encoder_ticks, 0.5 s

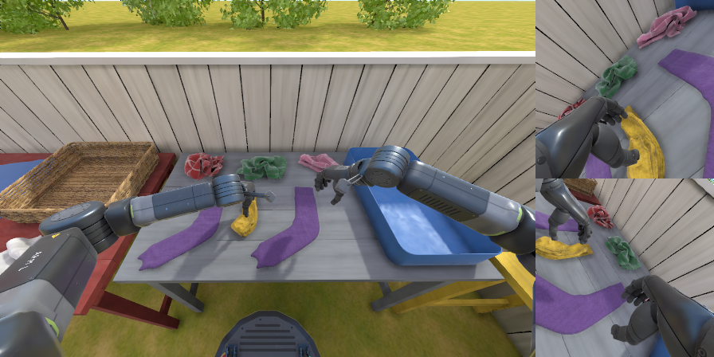R joints 66 58 -66 116 62 -63 28, 469 -193 932, 0 0 -100, 87 50 0, 50, tips 15 14 125, 21 80 125, 4 79 125, -13 80 122, -27 82 109. L joints 65 32 -80 109 33 -79 69, 480 67 856, -1 1 -100, -99 14 1, 60, tips 15 -9 124, 21 -84 126, 4 -84 125, -12 -85 122, -28 -86 109. Torso joints 292. Base. Head 0 43. Camera 95 -1 1385, 70 0 -71, 0 -100 0
2794,2710,1301,3373,2751,1326,2364,50,15,14,125,21,80,125,4,79,125,-13,80,122,-27,82,109,2793,2417,1141,3293,2429,1152,2830,60,15,-9,124,21,-84,126,4,-84,125,-12,-85,122,-28,-86,109,292,0,0,2048,2047,2538

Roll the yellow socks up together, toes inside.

2794,2709,1301,3371,2750,1326,2363,50,15,14,124,21,80,125,4,79,125,-13,80,122,-27,82,109,2746,2467,1094,3402,2220,1183,2915,60,15,-9,125,21,-84,126,4,-84,125,-12,-85,121,-28,-87,109,293,0,0,2048,2047,2538
